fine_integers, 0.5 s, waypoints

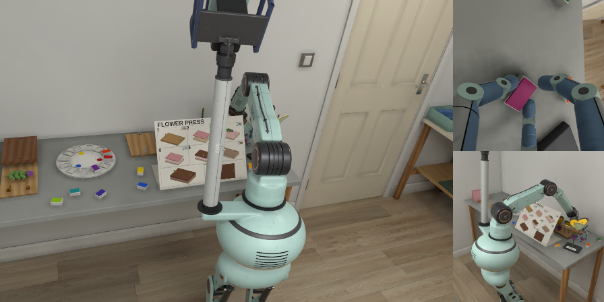R 665 -98 26, 28 -41 -87, -48 -84 25, 30, tips 0 -23 147, 19 11 146, -21 13 147. Base. Camera -1130 420 1113, 82 -19 -54, -15 -98 12
66547,-9761,2614,26665,-6185,5400,3017,0,-2304,14732,1908,1105,14637,-2055,1271,14750,0,0,0

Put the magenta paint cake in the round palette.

66569,-9760,5937,26665,-6186,5401,996,0,-1572,14495,1424,747,14451,-1305,657,14377,-1,-13,0
